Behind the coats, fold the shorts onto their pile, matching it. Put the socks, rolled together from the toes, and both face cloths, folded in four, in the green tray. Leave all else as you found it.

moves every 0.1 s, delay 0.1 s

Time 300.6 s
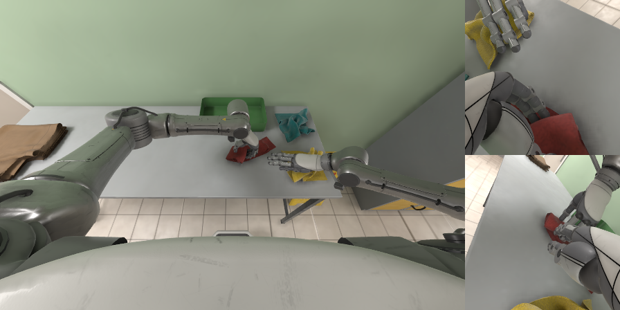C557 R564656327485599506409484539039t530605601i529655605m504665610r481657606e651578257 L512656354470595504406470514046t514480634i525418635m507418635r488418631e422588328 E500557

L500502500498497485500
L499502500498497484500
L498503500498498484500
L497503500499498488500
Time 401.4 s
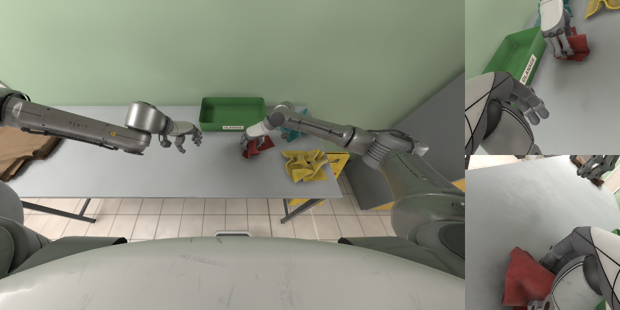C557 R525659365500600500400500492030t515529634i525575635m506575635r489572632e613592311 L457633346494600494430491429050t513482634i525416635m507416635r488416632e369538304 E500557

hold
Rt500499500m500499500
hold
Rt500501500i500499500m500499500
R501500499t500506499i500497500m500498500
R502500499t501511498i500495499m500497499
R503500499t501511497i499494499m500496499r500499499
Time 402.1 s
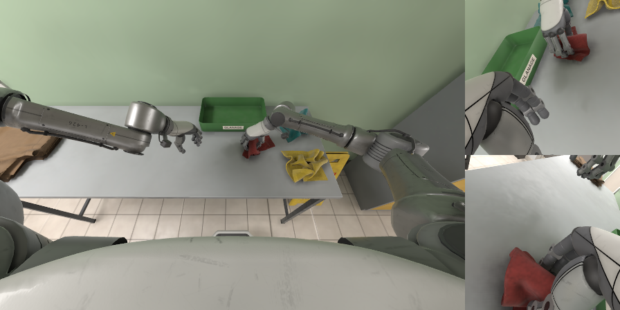C557 R525659365500600500400500492025t515531634i525572635m506573635r489570632e613592311 L457633346494600494430491429050t513482634i525416635m507416635r488416632e369538304 E500557

R503500500t500509498i499494499r500498499
R503500500t500506499m500497500r500498500
R503500499t500505499i500496499m500497500r500498500
Rt500505499i500496499m500497500r500497500
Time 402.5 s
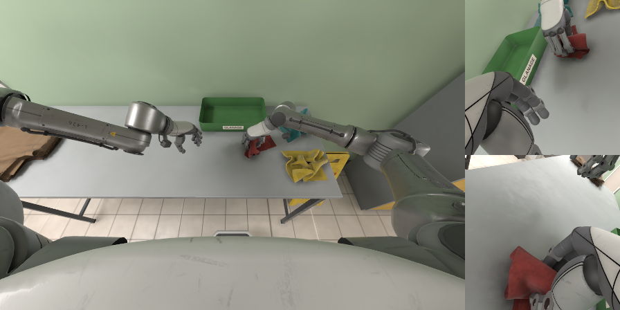C557 R526659365500600500400500492014t517539632i524568634m506570634r489568631e613592311 L457633346494600494430491429050t513482634i525416635m507416635r488416632e369538304 E500557

Rt500506498i500495499m500497499
Rt500506498r500498500
Rt500506498r500498500
Rt500506498m500497500
Rt500506498
Rt500506499i499495499
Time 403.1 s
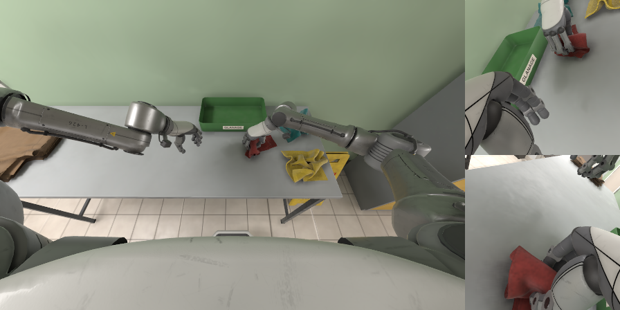C557 R526659365500600500400500492012t517539633i524566635m506567635r489565631e613592311 L457633346494600494430491429050t513482634i525416635m507416635r488416632e369538304 E500557

Rt500506498
Rt500507498r500499500
Rt500508498i500495499m500497499r500498500
Rt500508498
Rt500508498
R501499499t500508497i499494498m500497499r500498500 L500499499
R501494499500500501500t500508497 L499496498500501499500
R500488500500501502500t500508497 L499493497501501498500
R500481500500501504500t500508498 L498489496503502498500
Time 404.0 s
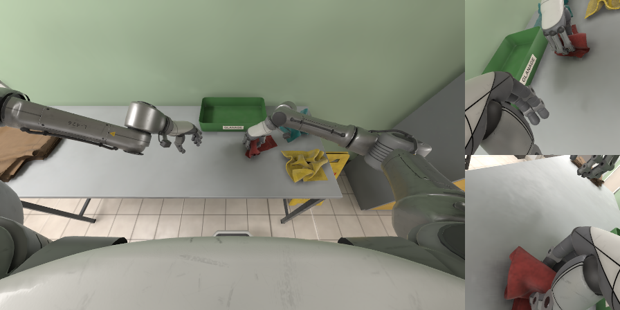C557 R526659365499600500400499492011t517539633i524566635m506566634r489563632e614591311 L457632346494600494429491430050t513482634i525416635m507416635r488416632e368538303 E500557

R499474500500501505500t500508498e506489502 L497486495503502498500
R498467500499501506500t500508498 L496482493503503497500
R497462501499501506500t500508498 L495480492504503496500
R497460501500501505500t500508498 L494481493504503496500
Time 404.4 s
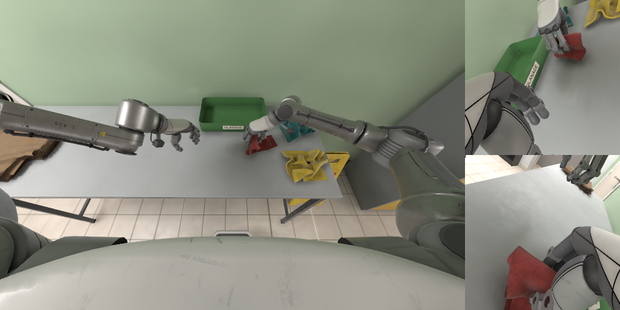C557 R525647365492600499401492494011t517539633i524566635m506566634r489563632e618586311 L455626344498600498427498432050t513482634i525416635m507416635r488416632e363534296 E500557

R495459501500501505500t500508498 L494481493503503496500
R494460501500501505500t500509497m500497499 L494482493502503497500
R493460502499501504500t500509497 L495482493502503497500
R492461502499501503500t500509497 L495483493502503497500
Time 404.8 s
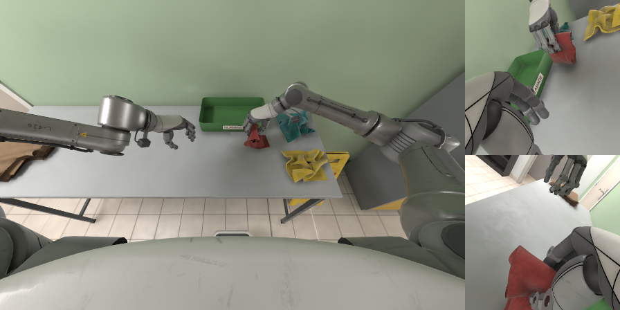C557 R523632366486599500401486495011t517539633i524566635m506566634r489563632e620582311 L453619342503600502424504435050t513482634i525416635m507416635r488416632e360531290 E500557

R491460501500501503500t500508497 L494484493502503498500
R491461501500502503500t500508497 L493484492502503498500
R491461501500502503500t500508497e498483508 L494484492502503498500
R490461501500501503500t500508498e496484509 L494485492501503498500
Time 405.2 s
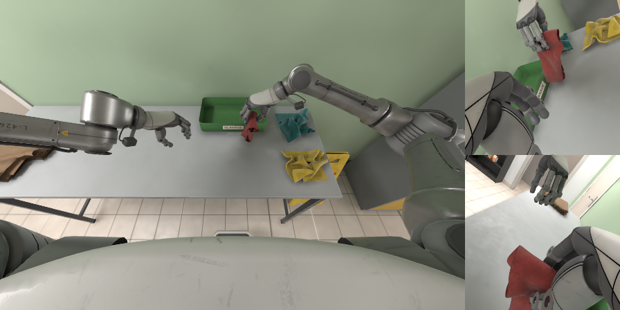C557 R519614367481598499402481498010t517539633i524566635m506566634r489563632e619574315 L450612339507600506421509439050t513482634i525416635m507416635r488416632e357526281 E500557

R490461502500501503500t500508498e495485509 L494485493501503498500
R491467501500501503500t500508498e495487508 L495487494501502498500e499484489
R493472501500501502500t500508497 L496489494501501498500e502483493
R495478500500500502500t500508497 L497491496501501499500e503485496
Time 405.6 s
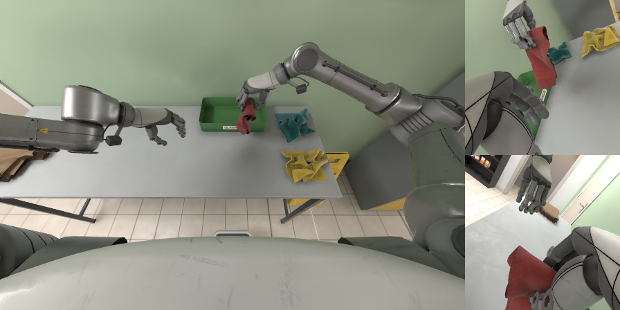C557 R515600368478597500403478499011t517539633i524566635m506566634r489563632e618568318 L448606337511599507420513442050t513482634i525416635m507416635r488416632e356520275 E500557

R496485500t500508497 L498494497e502490498
R498492500500500501500t500508498 L500497498e502495501
Rt500508498
Rt500508498
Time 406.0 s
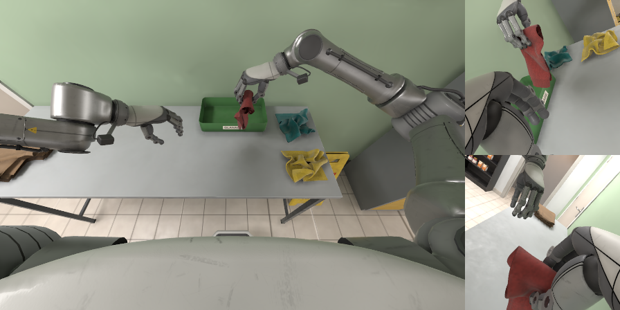C557 R513594369476597500403476499011t517539633i524566635m506566634r489563632e617566319 L447604336511599508419514442050t513482634i525416635m507416635r488416632e357517274 E500557

Rt500508497
Rt500508497
Rt500508497
Rt500508498 L501499499
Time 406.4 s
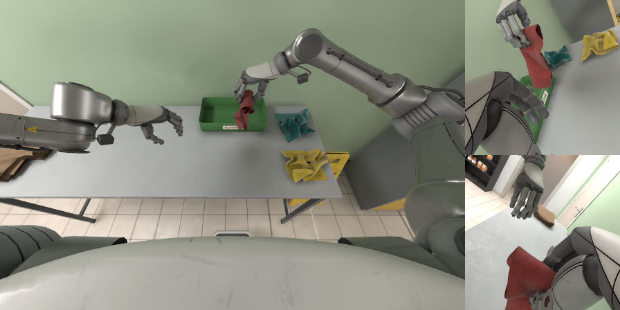C557 R513594369476597500403476499010t517539633i524566635m506566634r489563632e617566319 L447604336511599508419514442050t513482634i525416635m507416635r488416632e357517274 E500557

Rt500508498 L502499499
Rt500508498
Rt500508497
Rt500508497
